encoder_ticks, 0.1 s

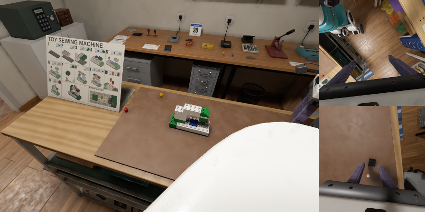R joints 87 132 -94 90 -88 84 -52, 60 -700 939, -1 0 -100, 16 -99 0, 54. L joints 2 132 25 95 137 -106 21, 332 376 1275, 0 0 -100, 0 100 0, 128. Torso joints 397. Base. Head -43 43. Camera 131 -56 1371, 54 -50 -68, -68 -73 0
3039,3555,976,3072,1044,3002,1460,54,2068,3553,2329,3128,3603,841,2286,128,397,0,0,2048,1560,2538

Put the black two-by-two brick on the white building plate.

3047,3551,941,3069,1039,2973,1461,54,2068,3553,2329,3128,3603,841,2286,128,397,0,0,2048,1561,2538
